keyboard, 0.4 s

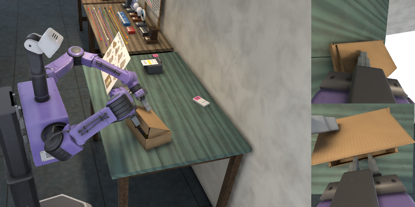R -32 1117 1356, 43 89 14, 45 -8 -89, 30. L 36 1107 1464, 58 72 -38, 16 -56 -81, 0. Base. Camera 1229, 4 59 81, 100 -7 0

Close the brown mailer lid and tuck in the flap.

R> a9 r1 s11 L> a2 f13 s2
